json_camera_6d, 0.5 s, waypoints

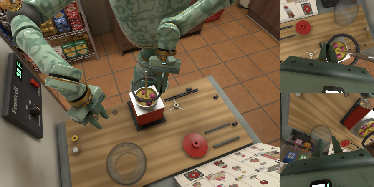R -131 92 579, 28 62 73, 44 -76 48, 31. L 82 -18 666, -7 90 43, -98 -14 13, 8. Base. Camera 792, -4 -55 -84
{"right": {"position": [-0.131, 0.092, 0.579], "rotation": [-0.856, -0.189, 0.482, 0.437, -0.761, 0.479], "gripper": 0.031}, "left": {"position": [0.082, -0.018, 0.666], "rotation": [-0.179, 0.413, -0.893, -0.981, -0.139, 0.133], "gripper": 0.008}, "base": [0.000, 0.000, 0.000]}

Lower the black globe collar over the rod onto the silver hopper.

{"right": {"position": [-0.131, 0.092, 0.579], "rotation": [-0.856, -0.189, 0.482, 0.437, -0.761, 0.479], "gripper": 0.031}, "left": {"position": [0.082, -0.005, 0.687], "rotation": [-0.178, 0.412, -0.894, -0.981, -0.139, 0.131], "gripper": 0.000}, "base": [0.000, 0.000, 0.000]}
